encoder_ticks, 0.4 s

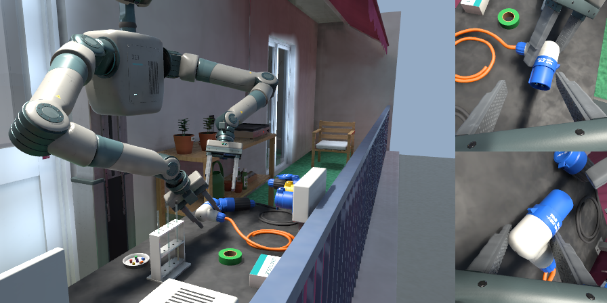R joints 49 54 -93 116 -130 30 -67, 460 -122 61, 20 62 -76, 61 53 59, 64. L joints 78 29 -118 123 33 -39 56, 458 -32 143, 18 -58 -80, -90 -41 10, 80. Torso joints 882. Camera 996 -1081 483, -43 88 -18, 90 44 0
2600,2657,987,3372,572,2386,1291,64,2941,2381,701,3453,2421,1607,2690,80,882

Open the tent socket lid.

2613,2679,964,3339,806,2243,1259,54,2992,2333,772,3457,2563,1435,2845,80,882
